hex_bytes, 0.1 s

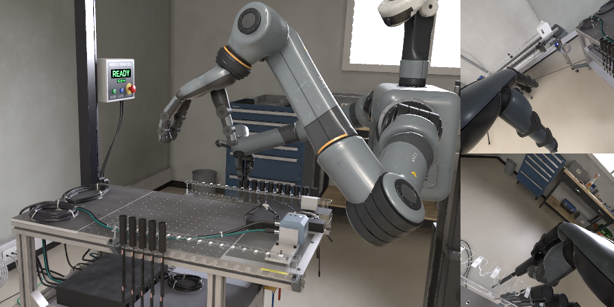R 65 511 1892, -1 100 2, 35 -1 94, 17, tips 16 29 123, 25 64 125, 6 62 124, -14 43 57. L -49 156 851, 0 100 0, 97 0 -22, 96, tips 17 13 122, 29 -106 123, 6 -107 125, -18 -107 121. Base. Camera 570, 1 21 98, 100 -3 0

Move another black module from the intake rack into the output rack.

7FE7E17FD800800800FAD800800800800800800800800800800800800800800800800800800000800800800800800800800800800800800800800800800
